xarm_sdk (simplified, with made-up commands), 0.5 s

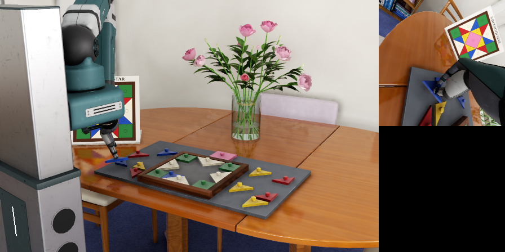R 336 226 768, 20 -20 -96, 47 88 -9, 3, tips 15 33 124, 16 58 126, 7 43 71. Base. Camera -628 -1034 1338, 70 65 -29, 68 -73 -1
arm.set_servo_cartesian([335.8, 226.2, 768.1, -174.9, 15.8, 153.3])
arm.set_gripper_position(23)
arm.move_thumb(15.1, 33.2, 124.2)
arm.move_index(16.0, 58.4, 125.6)
arm.move_middle(6.7, 43.3, 71.4)
base.move(0.0, 0.0, 0.0)

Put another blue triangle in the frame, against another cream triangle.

arm.set_servo_cartesian([384.4, 108.0, 799.4, -144.1, 5.5, 188.6])
arm.set_gripper_position(0)
arm.move_thumb(15.1, 38.2, 123.2)
arm.move_index(16.3, 53.6, 123.6)
arm.move_middle(6.7, 44.4, 66.9)
base.move(0.2, 0.0, 0.0)
